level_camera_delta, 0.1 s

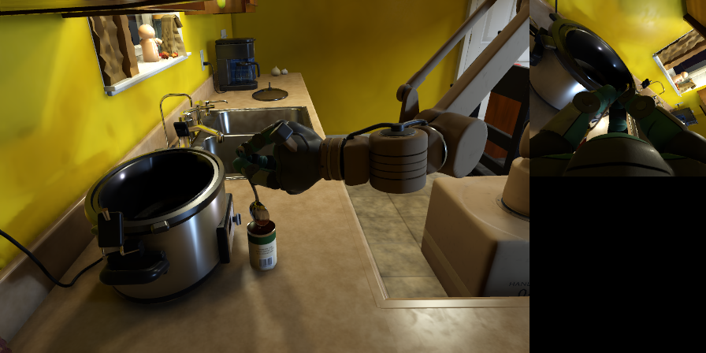R -36 202 489, -92 11 38, 33 -35 88, 1, tips 0 -13 120, 8 5 119, -9 5 119. Camera 446, -2 43 90, 100 5 0

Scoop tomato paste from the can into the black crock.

R503517508494500503499t500514490i488493490m512493490
